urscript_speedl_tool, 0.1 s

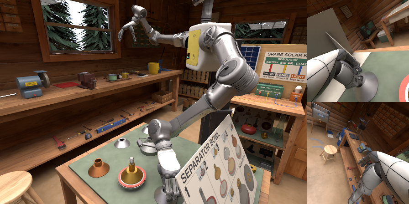R -209 -45 1362, -1 100 0, -99 -1 -12, 104, tips 9 -10 133, 25 112 135, 7 113 135, -11 113 131. L 63 484 410, 8 96 -26, -29 28 92, 14, tips 16 -36 134, 25 -66 135, 7 -66 135, -11 -66 131. Base. Camera 525, 1 33 94, 100 -2 0

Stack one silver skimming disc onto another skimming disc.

speedl(in_tool([0.000, 0.000, 0.000, 0.00, 0.00, 0.00]), a=5) # right
rq_move(0) # right
set_thumb([0.000, 0.000, 0.000]) # right
set_index([0.000, 0.000, 0.000]) # right
set_middle([0.000, 0.000, 0.000]) # right
set_ring([0.000, 0.000, 0.000]) # right
speedl(in_tool([0.000, -0.001, 0.007, 0.00, 0.00, 0.00]), a=5) # left
rq_move(237) # left
set_thumb([0.000, 0.000, 0.000]) # left
set_index([0.000, 0.000, 0.000]) # left
set_middle([0.000, 0.000, 0.000]) # left
set_ring([0.000, 0.011, 0.000]) # left
set_base([0.000, 0.000, 0.00])
